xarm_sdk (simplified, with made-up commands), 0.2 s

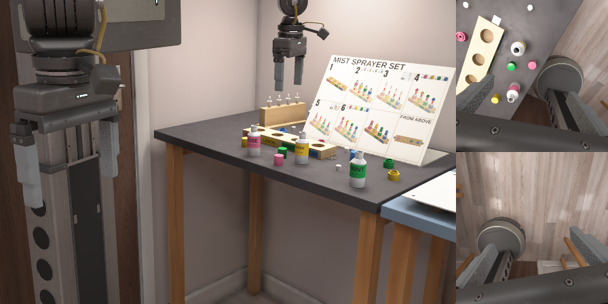R 426 -463 233, 1 0 -100, 0 -100 0, 110. L 333 371 231, 1 0 -100, 0 -100 0, 110. Base. Camera 879 -861 447, -49 82 -29, 86 51 1
right.set_servo_cartesian([426.3, -462.9, 232.9, 180.0, -0.4, -0.1])
right.set_gripper_position(850)
left.set_servo_cartesian([333.5, 370.6, 231.3, -179.9, -0.4, 0.0])
left.set_gripper_position(850)
base.move(0.0, 0.0, 0.0)

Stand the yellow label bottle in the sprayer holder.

right.set_servo_cartesian([431.6, -462.9, 230.6, 180.0, 0.0, 0.0])
left.set_servo_cartesian([338.7, 370.6, 229.6, -180.0, -0.1, 0.0])
base.move(-1.1, 0.0, 0.1)
